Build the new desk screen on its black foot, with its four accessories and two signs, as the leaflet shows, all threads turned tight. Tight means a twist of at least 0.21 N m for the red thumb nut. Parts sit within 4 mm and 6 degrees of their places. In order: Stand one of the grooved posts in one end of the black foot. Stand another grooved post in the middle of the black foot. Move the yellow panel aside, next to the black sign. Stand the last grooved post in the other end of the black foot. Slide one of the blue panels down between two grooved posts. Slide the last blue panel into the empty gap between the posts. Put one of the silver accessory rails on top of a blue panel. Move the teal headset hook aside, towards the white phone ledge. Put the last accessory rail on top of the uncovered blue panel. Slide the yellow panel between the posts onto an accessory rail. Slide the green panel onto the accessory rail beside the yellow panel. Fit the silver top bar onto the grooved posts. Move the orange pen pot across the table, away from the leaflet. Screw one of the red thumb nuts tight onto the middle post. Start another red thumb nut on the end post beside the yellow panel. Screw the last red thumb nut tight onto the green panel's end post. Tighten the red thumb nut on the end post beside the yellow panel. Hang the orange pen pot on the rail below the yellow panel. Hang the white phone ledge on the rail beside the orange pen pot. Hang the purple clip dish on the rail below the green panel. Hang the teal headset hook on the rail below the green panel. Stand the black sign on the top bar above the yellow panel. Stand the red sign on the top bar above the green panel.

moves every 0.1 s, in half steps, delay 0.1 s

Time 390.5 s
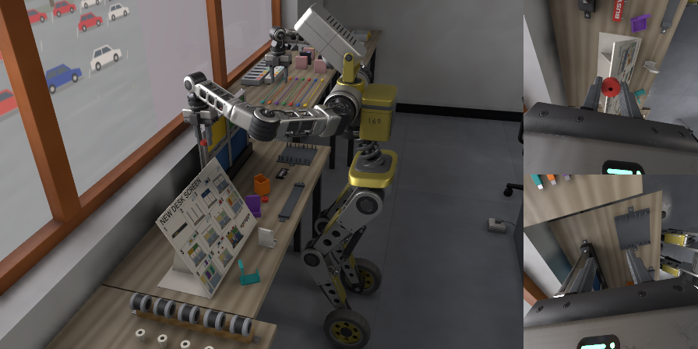C529 R513677776500600500594500467052e579640798 L443675623505600495594494465029e494641583

L482476600503432508500
L481484604504456505500
L479502605506480504500
L479520598506496504500
L483532572
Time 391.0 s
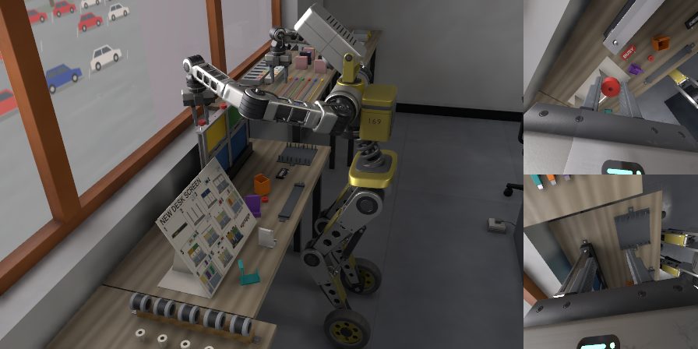C529 R513677776500600499594500467052e579640798 L438670651501600498598499518029e487634604

L487536543
L494524519
hold
L500500500
hold
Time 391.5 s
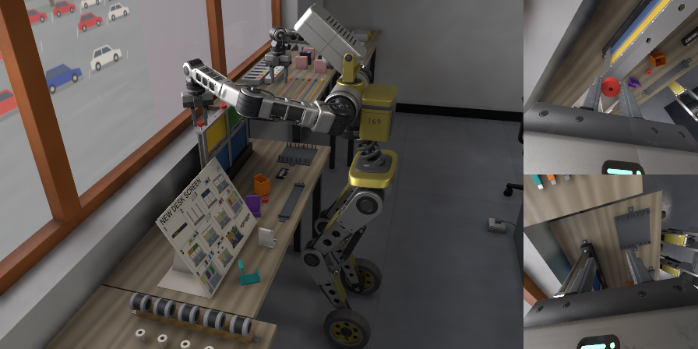C529 R513677776500600499594500467052e579640798 L435677662500600500598500518029e485637612

hold
L499502498503500501500
L499506498
L500508500
L500510500
L500512500
